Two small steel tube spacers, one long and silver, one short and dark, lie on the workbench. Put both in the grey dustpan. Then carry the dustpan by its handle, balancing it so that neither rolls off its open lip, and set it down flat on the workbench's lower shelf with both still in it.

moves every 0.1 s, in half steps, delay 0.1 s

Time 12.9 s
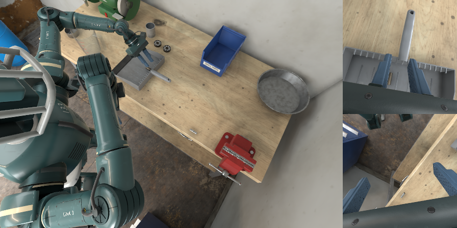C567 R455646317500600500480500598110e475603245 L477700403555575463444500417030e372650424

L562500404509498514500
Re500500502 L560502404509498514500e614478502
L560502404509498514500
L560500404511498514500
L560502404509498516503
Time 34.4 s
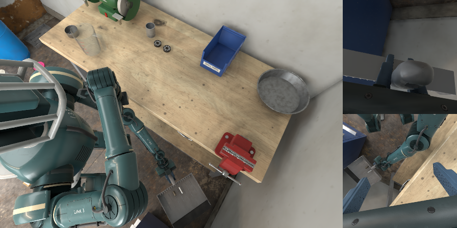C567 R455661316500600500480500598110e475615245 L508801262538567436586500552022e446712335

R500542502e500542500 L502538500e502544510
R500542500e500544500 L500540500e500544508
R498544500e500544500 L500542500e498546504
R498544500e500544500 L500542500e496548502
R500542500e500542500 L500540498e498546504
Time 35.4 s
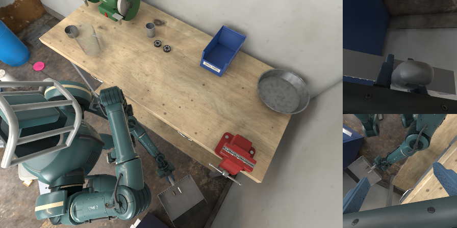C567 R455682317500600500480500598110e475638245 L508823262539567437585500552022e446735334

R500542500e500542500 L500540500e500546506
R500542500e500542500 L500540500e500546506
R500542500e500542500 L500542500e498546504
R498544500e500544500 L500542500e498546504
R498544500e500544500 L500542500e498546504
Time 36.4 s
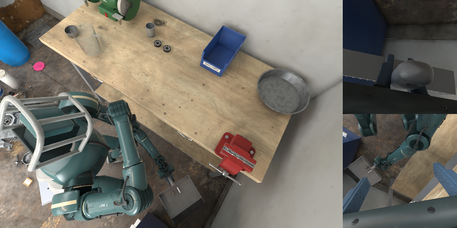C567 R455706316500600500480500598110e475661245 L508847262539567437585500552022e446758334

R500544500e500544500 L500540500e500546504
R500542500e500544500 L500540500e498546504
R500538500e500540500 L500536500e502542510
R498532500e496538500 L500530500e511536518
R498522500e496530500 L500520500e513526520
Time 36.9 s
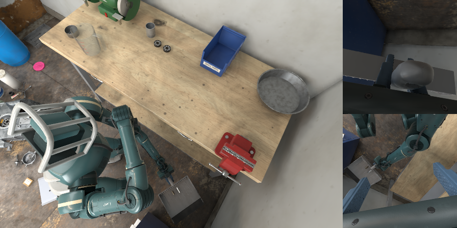C567 R455717317500600500480500598110e475672245 L508857262539567437585500552022e446769335

R500514500e498518500 L500510498e502518510
L500502498e496510502
Le494506500
Le496506502
Le498506504
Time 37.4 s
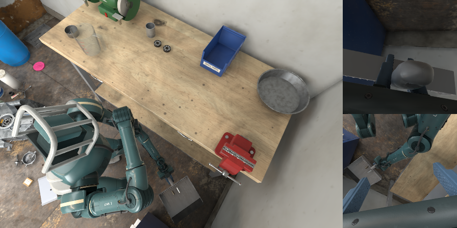C567 R455719317500600500480500598110e475676245 L508860262539567437585500552022e448772336

hold
L502498504
L504500512
L507504524498496498500
L512512544498492498500
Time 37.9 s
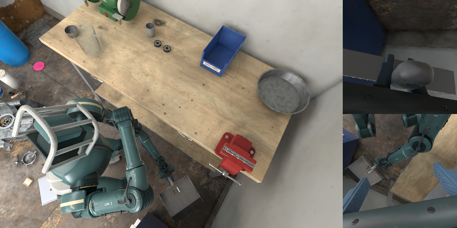C567 R455719317500600500480500598110e475676245 L508860262539567436585500552022e448772337

L516518563498488500500
L521522585500486500500
L522524597500482500500
L522526607498478498500
L518524609498476498500
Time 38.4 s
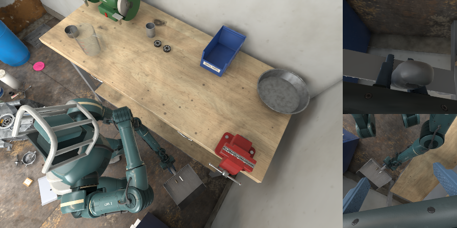C567 R455719317500600500480500598110e475676245 L513866283547567443578500563022e446776347

L514522614498474498500
L510518612498472498500
L504516614500470498500
L498512614500468500500
L494510614498466498500
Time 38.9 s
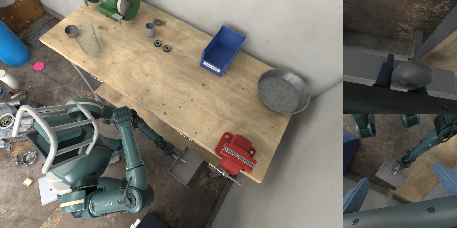C567 R455719317500600500480500598110e475676245 L516871313560567457559500581022e438781362

L488506613498464498500
L482504613500464498500
L482500611498464498500
L478500607498464498500e443514536
L476498607500462498500e445510532
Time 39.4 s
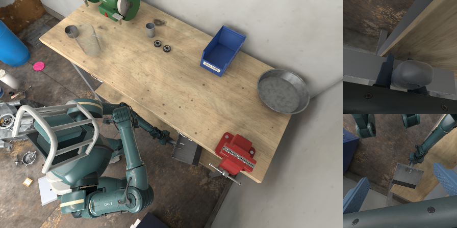C567 R455719317500600500480500598110e475676245 L512873342571567478529501596022e423786376

L474496605500464498500e445510528
L474500607500466500500
L484504607500470500500
L496512596500476502500
L505524570498488506500
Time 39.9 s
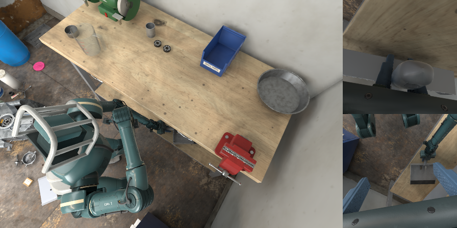C567 R455719317500600500480500598110e475676245 L507874367573568499501500600022e412787383

L510532542500496506500
L509528516500500504500
L500522502500500504500
L500514500500500504500
L500510498
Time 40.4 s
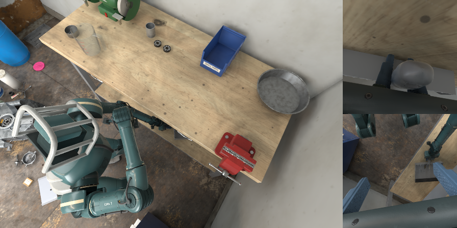C567 R455719317500600500480500598110e475676245 L508881378569573502496501600022e419786379

L500504498500500500500
L496504500
R500500500 L498506500
hold
hold
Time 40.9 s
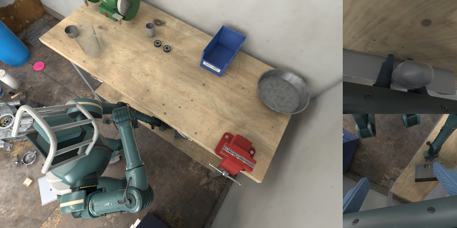C567 R455719316500600500480500598110e475676245 L508883378568573502496501600022e420786377

L498502500
L498500500502500502530
hold
hold
hold
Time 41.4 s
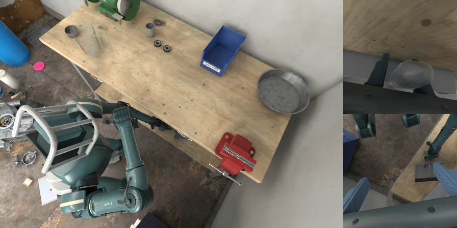C567 R455719317500600500480500598110e475676245 L508883377567574503496500600041e420786378

hold
hold
L500498502
L494488500
L486476501
L470456499
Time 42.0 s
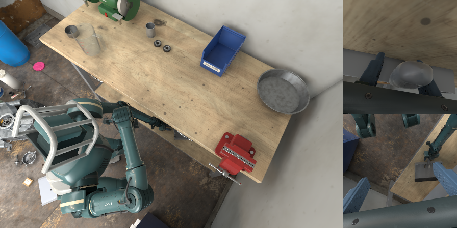C567 R455719317500600500480500598110e475676245 L508882378567574503495500600052e420785380

L456438498500500498500
L438434496500500492500
L430436495499502486500e402486554
L424440497501502478500e389492534
L424442497501502474500
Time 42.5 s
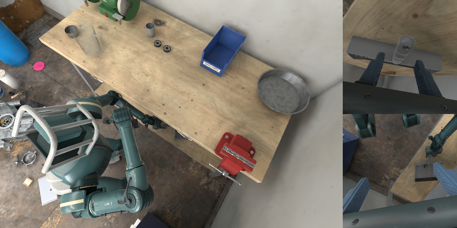C567 R455719317500600500480500598110e475676245 L494867377570571503495500600052e402780397

L424448497501502474500
L430452499501502476500
L446464498501502480500
L466476499501502486500
L484490501
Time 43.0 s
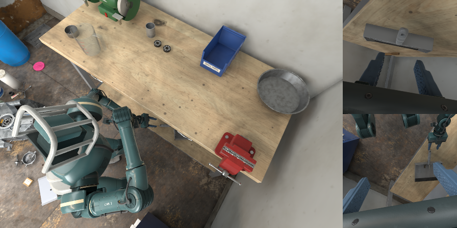C567 R455719317500600500480500598110e475676245 L477855376583556503497500600052e375779398

hold
hold
hold
hold
hold
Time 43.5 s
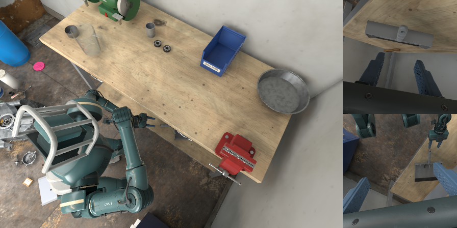C567 R455719317500600500480500598110e475676245 L474853377585553503497500600052e371779397

hold
hold
hold
hold
hold
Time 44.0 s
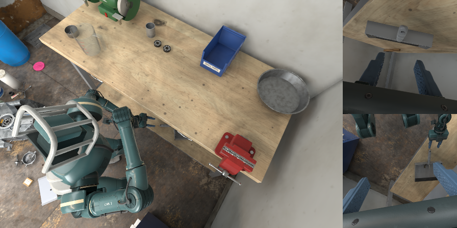C567 R455719317500600500480500598110e475676245 L474853377585553503497500600052e371779397

done
